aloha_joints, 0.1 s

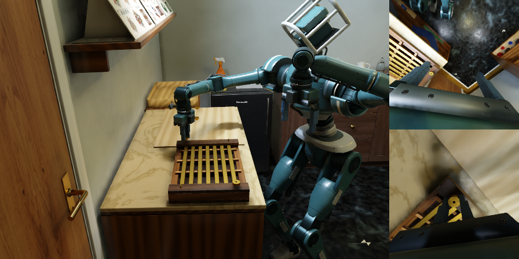R joints 77 38 -71 74 77 -97 -86, 561 -253 85, 0 0 -100, -87 -50 0, 25. L joints 122 57 -94 102 -68 108 -132, 410 281 299, -1 0 -100, 0 100 0, 110. Torso joints 377. Base. Camera 1159 986 708, -43 -81 -39, -88 48 -4
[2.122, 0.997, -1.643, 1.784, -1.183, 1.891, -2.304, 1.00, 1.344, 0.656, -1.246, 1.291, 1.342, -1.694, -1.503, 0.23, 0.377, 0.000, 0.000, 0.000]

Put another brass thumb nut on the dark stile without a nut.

[2.122, 0.997, -1.643, 1.783, -1.183, 1.891, -2.304, 1.00, 1.341, 0.657, -1.254, 1.289, 1.344, -1.683, -1.505, 0.00, 0.377, 0.000, 0.000, 0.000]
